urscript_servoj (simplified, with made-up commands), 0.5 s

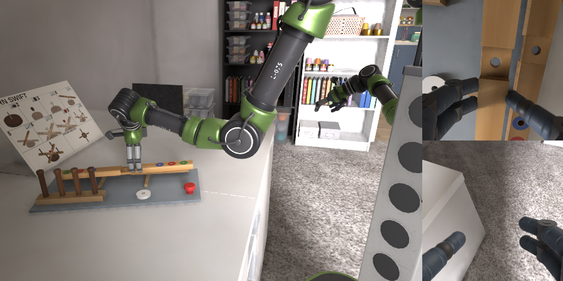R joints 31 -16 126 51 -82 63, 482 -328 146, 68 -18 -71, -26 -97 0, 59, tips 0 -39 145, 12 37 146, -12 37 146. L joints 42 16 88 36 -86 118, 507 513 69, 0 0 -100, 92 -40 0, 26, tips 0 22 144, 12 -22 146, -12 -21 146. Torso joints 588. Base. Camera -390 728 511, 81 -45 -37, -49 -87 -1
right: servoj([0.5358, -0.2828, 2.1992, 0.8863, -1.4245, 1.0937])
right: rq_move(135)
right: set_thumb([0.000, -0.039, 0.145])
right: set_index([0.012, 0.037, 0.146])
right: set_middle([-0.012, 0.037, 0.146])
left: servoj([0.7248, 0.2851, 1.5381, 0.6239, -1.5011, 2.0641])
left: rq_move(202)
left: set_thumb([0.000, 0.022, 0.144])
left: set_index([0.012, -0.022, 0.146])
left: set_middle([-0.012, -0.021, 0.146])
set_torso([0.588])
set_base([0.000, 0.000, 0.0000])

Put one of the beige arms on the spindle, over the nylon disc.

right: servoj([0.5371, -0.2833, 2.1987, 0.8885, -1.4243, 1.0921])
right: rq_move(134)
right: set_index([0.012, 0.038, 0.146])
right: set_middle([-0.012, 0.038, 0.146])
left: servoj([0.4619, 0.2676, 1.7346, 0.5367, -1.5426, 2.3315])
left: rq_move(232)
left: set_thumb([0.000, 0.000, 0.136])
left: set_index([0.012, -0.005, 0.140])
left: set_middle([-0.012, -0.005, 0.140])
set_base([0.000, 0.000, -0.0004])
